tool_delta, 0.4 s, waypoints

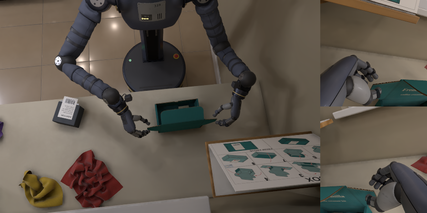R -58 1086 173, 76 64 -6, -8 0 -100, 20, tips 15 29 124, 21 65 125, 4 64 125, -12 64 121, -28 66 109. L 267 1086 216, -72 65 -26, -34 0 94, 20, tips 15 -31 124, 21 -65 125, 4 -66 125, -13 -63 122, -28 -65 109. Base. Camera 1279, 0 97 24, 100 0 0

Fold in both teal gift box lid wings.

R500498516497500503490t500505500i500495500m500494500r500494500l500492500 L500502516503500498488t500495500i500508500m500508500r500508500l500507500 B500500500
